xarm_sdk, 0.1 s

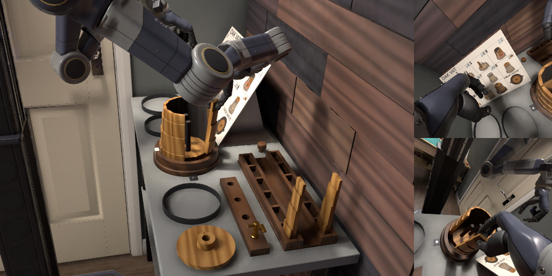R 425 16 192, -13 11 -99, -76 63 17, 5, tips 15 35 124, 24 55 126, 5 55 126, -10 43 56, -22 42 51. L 379 272 251, 0 0 -100, -100 -9 0, 24, tips 15 -27 125, 24 -66 126, 6 -66 125, -10 -40 66, -22 -39 60. Base. Camera 149 -1027 703, 21 84 -50, 97 -23 3
right.set_servo_cartesian([425.0, 15.5, 192.5, 170.1, -0.1, -129.4])
right.set_gripper_position(40)
right.move_thumb(14.6, 35.5, 124.2)
right.move_index(23.7, 55.4, 125.5)
right.move_middle(5.3, 54.6, 125.9)
right.move_ring(-10.1, 43.5, 55.7)
right.move_little(-21.9, 41.9, 50.7)
left.set_servo_cartesian([378.5, 272.3, 250.8, -179.8, 0.1, -85.0])
left.set_gripper_position(214)
left.move_thumb(15.0, -27.1, 124.6)
left.move_index(23.6, -66.3, 125.6)
left.move_middle(6.5, -66.2, 125.4)
left.move_ring(-10.0, -40.2, 66.1)
left.move_little(-21.6, -38.9, 59.5)
base.move(0.0, 0.0, 0.0)

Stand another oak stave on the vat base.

right.set_servo_cartesian([424.3, 15.8, 192.3, 170.1, -0.2, -129.4])
right.set_gripper_position(0)
right.move_thumb(15.3, 52.5, 118.2)
right.move_index(21.6, 47.5, 122.6)
right.move_middle(5.1, 44.6, 120.9)
right.move_ring(-10.2, 43.7, 55.5)
right.move_little(-21.5, 41.9, 50.7)
left.set_servo_cartesian([378.5, 272.1, 250.8, -179.8, 0.1, -85.0])
left.set_gripper_position(216)
left.move_thumb(14.7, -26.7, 124.6)
left.move_ring(-10.0, -40.3, 66.2)
left.move_little(-21.2, -39.4, 59.1)
base.move(-0.2, 0.0, 0.0)
